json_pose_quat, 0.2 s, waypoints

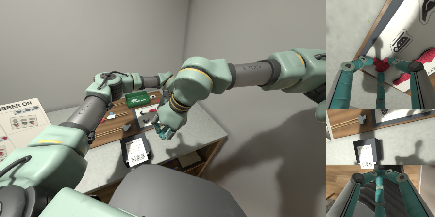R 335 97 200, -1 33 -94, 3 -94 -33, 0, tips 0 -9 147, 5 3 145, -8 1 146. L 604 142 31, 1 0 -100, -24 97 -1, 39, tips 0 28 146, 24 -14 146, -24 -13 146. Base. Camera 106 24 539, 71 21 -67, 28 -96 0
{"right": {"position": [0.335, 0.097, 0.200], "rotation": [0.167, -0.986, -0.016, 0.001], "gripper": 0.000, "thumb": [0.000, -0.009, 0.147], "index": [0.005, 0.003, 0.145], "middle": [-0.008, 0.001, 0.146]}, "left": {"position": [0.604, 0.142, 0.031], "rotation": [0.005, -0.120, 0.993, -0.003], "gripper": 0.039, "thumb": [0.000, 0.028, 0.146], "index": [0.024, -0.014, 0.146], "middle": [-0.024, -0.013, 0.146]}, "base": [0.000, 0.000, 0.000]}

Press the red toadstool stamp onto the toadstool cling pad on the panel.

{"right": {"position": [0.336, 0.097, 0.200], "rotation": [0.166, -0.986, -0.015, 0.001], "thumb": [0.000, -0.005, 0.145], "index": [0.004, 0.000, 0.144], "middle": [-0.002, 0.001, 0.144]}, "left": {"position": [0.604, 0.142, 0.028], "rotation": [0.003, -0.120, 0.993, -0.002], "gripper": 0.047, "thumb": [0.000, 0.032, 0.147], "index": [0.028, -0.016, 0.147], "middle": [-0.027, -0.016, 0.147]}}
